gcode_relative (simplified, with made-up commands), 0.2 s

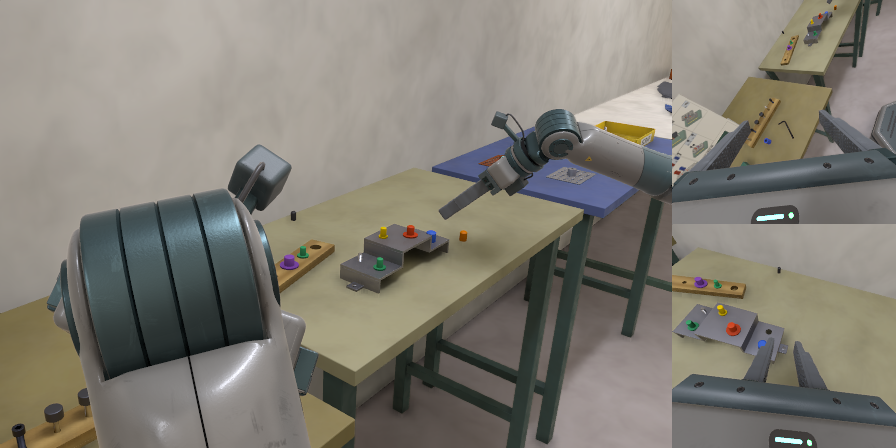R 698 -355 91, 71 11 -70, 15 -99 0, 37. L 460 464 261, 63 -47 -62, -75 -57 -33, 128. Base. Camera 103 716 544, 59 -71 -38, -76 -65 2

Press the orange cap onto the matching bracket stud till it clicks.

T1 G91 G1 X-6.5 Y-34.4 Z-12.7 A0.3 B-0.1 C-0.1 S36.9
T2 G91 G1 X-0.3 Y-0.4 Z0.3
